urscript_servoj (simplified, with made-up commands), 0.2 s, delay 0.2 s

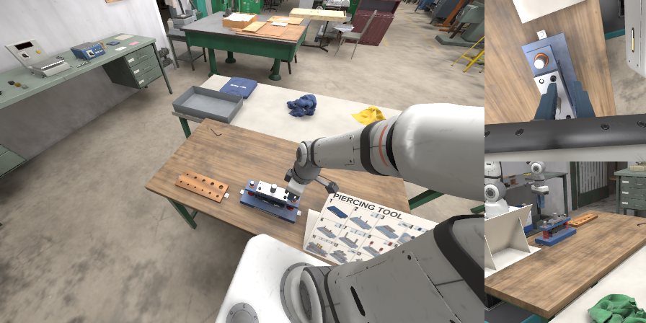R joints -27 -1 142 0 39 126, 319 131 223, -1 0 -100, -99 16 1, 22. Torso joints 582. Base. Camera -8 182 766, 56 26 -78, 42 -91 0
servoj([-0.4642, -0.0134, 2.4848, 0.0078, 0.6750, 2.1905])
rq_move(204)
set_torso([0.582])
set_base([0.000, 0.000, 0.0000])

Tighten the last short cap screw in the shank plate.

servoj([-0.4657, -0.1922, 2.5066, 0.0043, 0.8340, 1.9959])
rq_move(91)
set_base([0.000, 0.000, 0.0001])
